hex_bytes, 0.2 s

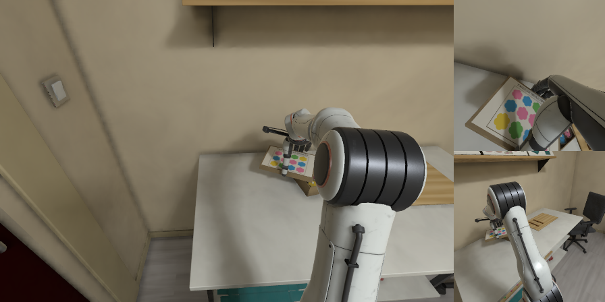R 278 584 707, 2 100 0, 43 0 91, 136, tips 21 -24 171, 30 156 173, 6 155 175, -17 154 170, -40 146 146. Base. Camera 699, 0 60 80, 100 0 0

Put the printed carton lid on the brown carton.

6D18737FA7EF7FB671000800800800800800800800800800800800800800800800800800800
